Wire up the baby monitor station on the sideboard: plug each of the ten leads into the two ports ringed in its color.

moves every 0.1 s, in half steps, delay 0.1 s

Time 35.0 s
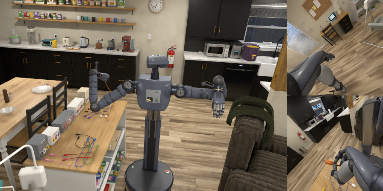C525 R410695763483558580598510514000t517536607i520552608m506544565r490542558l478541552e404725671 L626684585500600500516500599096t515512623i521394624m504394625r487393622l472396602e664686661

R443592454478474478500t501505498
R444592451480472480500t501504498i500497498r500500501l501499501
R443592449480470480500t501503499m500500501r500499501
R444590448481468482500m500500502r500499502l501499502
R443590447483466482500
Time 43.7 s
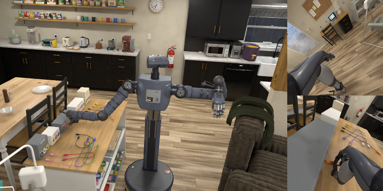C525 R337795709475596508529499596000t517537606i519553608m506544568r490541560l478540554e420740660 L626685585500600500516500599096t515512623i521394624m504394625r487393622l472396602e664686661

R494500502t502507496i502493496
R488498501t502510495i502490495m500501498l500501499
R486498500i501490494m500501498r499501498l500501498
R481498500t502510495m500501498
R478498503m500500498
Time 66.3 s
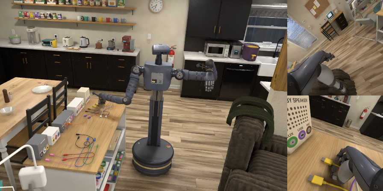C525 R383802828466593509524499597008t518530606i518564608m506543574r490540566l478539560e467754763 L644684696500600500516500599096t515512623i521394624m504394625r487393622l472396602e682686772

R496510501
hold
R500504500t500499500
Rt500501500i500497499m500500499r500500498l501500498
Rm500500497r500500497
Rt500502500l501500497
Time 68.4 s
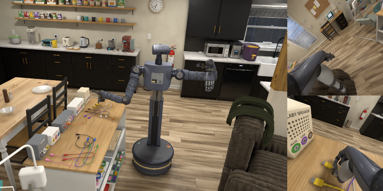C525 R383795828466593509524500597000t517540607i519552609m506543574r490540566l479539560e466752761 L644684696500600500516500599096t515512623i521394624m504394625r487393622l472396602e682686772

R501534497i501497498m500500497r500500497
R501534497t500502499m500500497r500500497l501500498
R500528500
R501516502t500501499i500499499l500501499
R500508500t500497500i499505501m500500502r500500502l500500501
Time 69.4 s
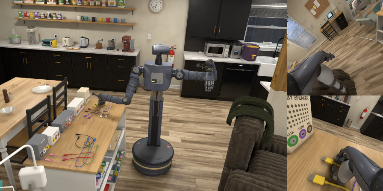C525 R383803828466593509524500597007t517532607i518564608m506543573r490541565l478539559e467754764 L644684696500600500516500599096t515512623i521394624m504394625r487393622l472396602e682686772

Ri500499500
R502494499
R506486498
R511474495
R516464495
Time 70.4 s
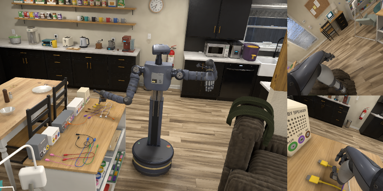C525 R387794826465593509524500597008t517531607i518564608m506543574r490540566l479539560e469752760 L644685696500600500516500599096t515512623i521394624m504394625r487393622l472396602e682686772

R500500500
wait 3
R497506502
R494514502498498501500
R489524502
R485532503500498500500
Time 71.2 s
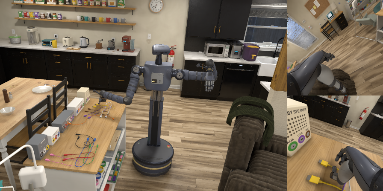C525 R386795827465593508524500597008t517531607i518564608m506543574r490540566l479539560e469752760 L644684696500600500516500599096t515512623i521394624m504394625r487393622l472396602e682686772

R486530504
R491526504500498500500
R492522503
R494516502
R496510501
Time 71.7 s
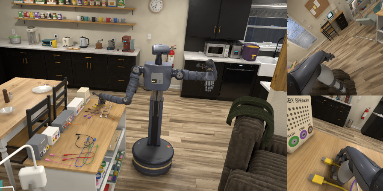C525 R383802827465593508522500598008t517531607i518564608m506543574r490540566l479539560e467754763 L644684696500600500516500599096t515512623i521394624m504394625r487393622l472396602e682686772

R497508499
hold
hold
Rt500503500i501496500
Rt500504500i501495500
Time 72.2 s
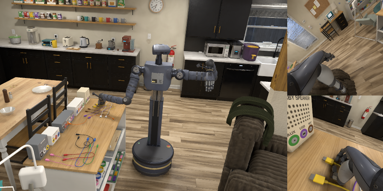C525 R382804827465593508522500598007t517531606i518563608m506543574r490540566l479539560e467754764 L644685696500600500516500599096t515512623i521394624m504394625r487393622l472396602e682686772

hold
Ri500495500
Ri500495500
Rt499502500
Rt500502500i501495500
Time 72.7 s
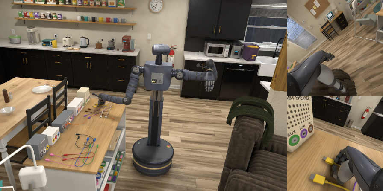C525 R382804827465593508522500598000t518535606i519556608m506543574r490540566l479539560e467754764 L644685696500600500516500599096t515512623i521394624m504394625r487393622l472396602e682686772

Rt500503500
Rt500499500i500499500
Rt500503499i500497499m500500498r500501498l500500499
Ri500497498m500500497r500500497l501500497
R500498500m500500497
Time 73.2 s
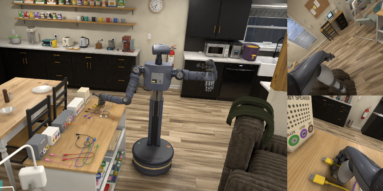C525 R382804828465593508522500598000t518536606i519554608m506543573r490540565l478539559e467754764 L644685696500600500516500599096t515512623i521394624m504394625r487393622l472396602e682686772

R500490500m500500497r500500497
R499480498m500500497r500500497l500500498
R499474498t500502499i500498499m500500497r500501498
R500472500l500501498
R501470502l500501499
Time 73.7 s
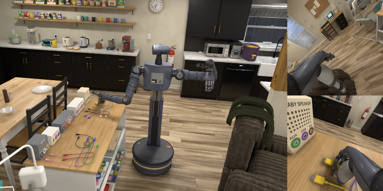C525 R382799827465593508522500598000t518536606i519554608m507543568r491540561l479539555e467754763 L644684696500600500516500599096t515512623i521394624m504394625r487393622l472396602e682686772

R500474500
R498480501
R498488501
R500494500
hold
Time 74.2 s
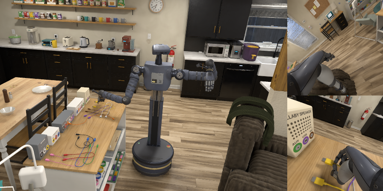C525 R382794828465593508522500598000t518536606i519554608m507543568r491541561l479540555e466752762 L644684696500600500516500599096t515512623i521394624m504394625r487393622l472396602e682686772

hold
hold
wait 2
R506486494505506504500
R513470487508514509500
R525446476515524519500
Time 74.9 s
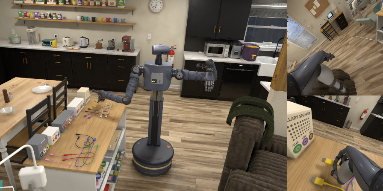C525 R383792827463592511525498597000t518536606i519554608m507543568r491541561l479540555e466752761 L644684696500600500516500599096t515512623i521394624m504394625r487393622l472396602e682686772

R534424468522532526500
R540408462526536533500t500503499
R538402463530536538500i500497499r499501499
R536398467533532543500t501504498i501496498m500501499r499501498l500500499
R531396470534528545500m500501498l500501498e544516509
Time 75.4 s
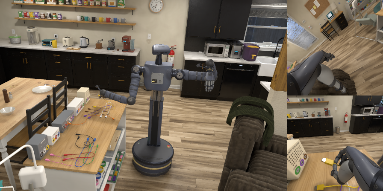C525 R392770819447574542553490584000t517536606i519554608m507543568r490541560l479540555e478748752 L644685696500600500516500599096t515512623i521394624m504394625r487393622l472396602e682686772

R528394474535524546500t501505497i501495497m500500497r500501497e534544547
R526394478538520547500t500506497m500500497l500501498e517562580
R524392482538516547500i501495497r500501498e497564600
R521390484537510545500m500501498e480550593
R517388486536506541500r500501499l500500499e476528561
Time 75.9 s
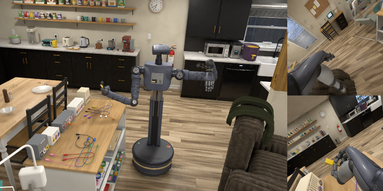C525 R399739814435529570572493569000t517537606i519553608m507544564r490543557l478542552e484759765 L644684696500600500516500599096t515512623i521394624m504394625r487393622l472396602e682686772

R514386486534506537500
R513386487528504532500
R509386489523500528500
R507384493521498524500
R504382495516498521500e438490512
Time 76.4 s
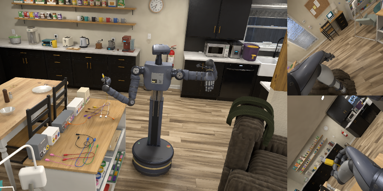C525 R402707810434491575575498566000t517537606i519553608m507545563r490543556l478541551e476762774 L644685696500600500516500599096t515512623i521394624m504394625r487393622l472396602e682686772

R502380496511498517500e424482512
R501380497509496513500
R501378497507492510500
R501376497506490508500
R503376501507490507500
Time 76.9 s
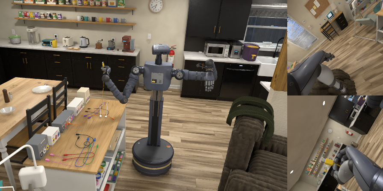C525 R403675809433476570572502569000t517537606i519553608m507545563r490543556l478541551e458755773 L644684696500600500516500599096t515512623i521394624m504394625r487393622l472396602e682686772

R501378502508490504500
R502384503508490504500
R504396502508492504500e453438469
R504424502507494503500
R503452501506496501500
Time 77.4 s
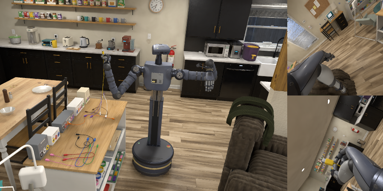C525 R403644809429470563566501575000t517537606i519553608m507545563r490543556l478541551e441739764 L644684696500600500516500599096t515512623i521394624m504394625r487393622l472396602e682686772

R502476499
R500494500501498502500
R498500501
hold
hold
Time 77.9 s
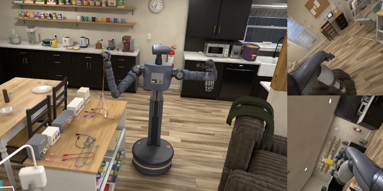C525 R403640809428468561565500576000t517537606i519553608m507545563r490543556l478541551e439734762 L644684696500600500516500599096t515512623i521394624m504394625r487393622l472396602e682686772

hold
hold
hold
hold
hold
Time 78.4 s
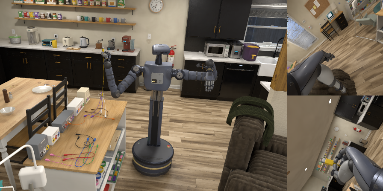C525 R403640809428468561565500576000t517537606i519553608m507545563r490543556l478541551e439734762 L644684696500600500516500599096t515512623i521394624m504394625r487393622l472396602e682686772

R501492502
R501482502499500498500
R500466500498502497500
R500452500495502496500
R500440500
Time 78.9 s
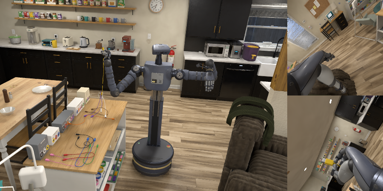C525 R403635809428470562565500576000t517537606i519553608m507545563r490543556l478541551e437731760 L644684696500600500516500599096t515512623i521394624m504394625r487393622l472396602e682686772

R500434500499500498500
R500432500502500499500
R501434502504500499500
R501440502506500501500
R500446500507500503500
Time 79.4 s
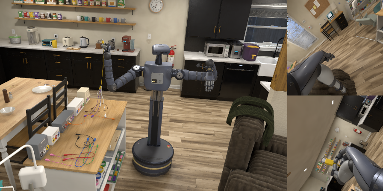C525 R403618810428471563566499575000t517537606i519553608m507545563r490543556l478541551e430714756 L644685696500600500516500599096t515512623i521394624m504394625r487393622l472396602e682686772

R500462500
R500476500504500502500
R500488500
hold
hold
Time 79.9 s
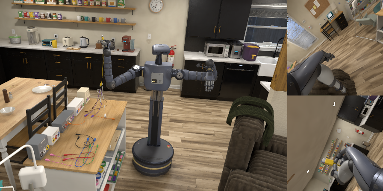C525 R403610809428468562566498575000t517537606i519553608m507545563r490543556l478541551e428707756 L644684696500600500516500599096t515512623i521394624m504394625r487393622l472396602e682686772

hold
hold
hold
hold
hold
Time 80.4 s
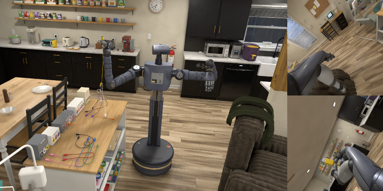C525 R403610809428468562566498575000t517537606i519553608m507545563r490543556l478541551e428707756 L644684696500600500516500599096t515512623i521394624m504394625r487393622l472396602e682686772

hold
hold
hold
hold
R494576461e529574500
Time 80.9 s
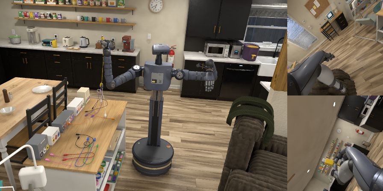C525 R403610809428468562566498575000t517537606i519553608m507545563r490543556l478541551e428707756 L644684696500600500516500599096t515512623i521394624m504394625r487393622l472396602e682686772

R490628437
R497536481
R505408544
R510398558
R510454534
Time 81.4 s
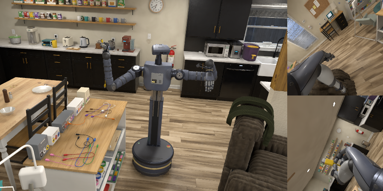C525 R403613807428468562566498575000t517537606i519553608m507545563r490543556l478541551e430713756 L644685695500600500516500599096t515512623i521394624m504394625r487393622l472396602e682686772

hold
hold
Rt501504498
R497500499t501503499i500497499m500500501
Rt501502499i500498499m500499502r500499502l501500502
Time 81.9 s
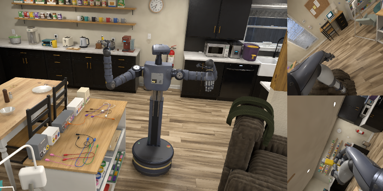C525 R403610809428468562566497575000t517537606i519553608m507545563r490543556l478541551e428707756 L644685695500600500516500599096t515512623i521394624m504394625r487393622l472396602e682686772

Rm500499503l501499502
R502498503m500499503r500499503l501499503
R501498502r500499502
hold
hold
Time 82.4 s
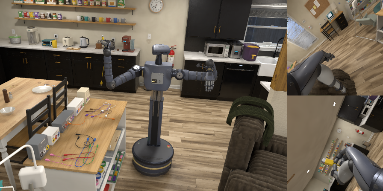C525 R404610810428468562566498575000t518536606i519553608m507544566r490542560l479540554e428707756 L644685696500600500516500599096t515512623i521394624m504394625r487393622l472396602e682686772

hold
hold
hold
hold
hold
